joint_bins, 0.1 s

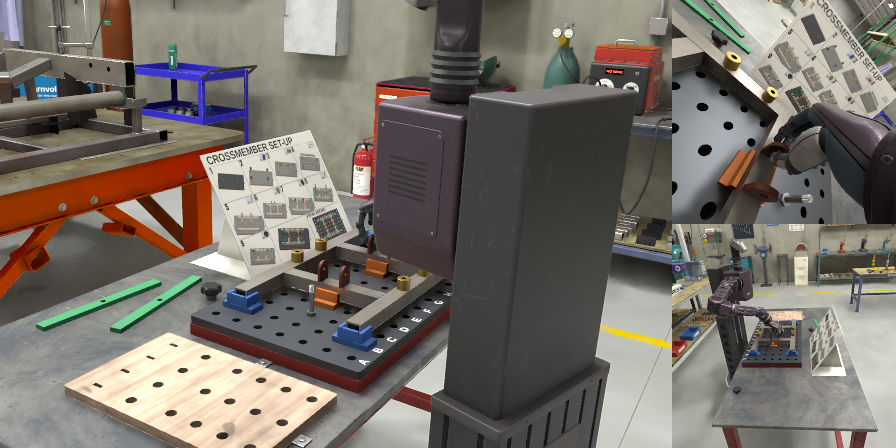R joints 69 78 -92 117 47 -40 44, 457 -282 90, 4 1 -100, 97 24 4, 12, tips 12 27 104, 20 52 105, 5 52 105, -8 33 51, -19 33 45. Torso joints 695. Base. Camera -555 768 588, 70 -65 -31, -67 -74 3

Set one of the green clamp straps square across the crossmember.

133 128 132 130 135 121 126 82 128 119 128 128 137 128 128 137 128 128 127 129 128 128 128 128 128 128 128
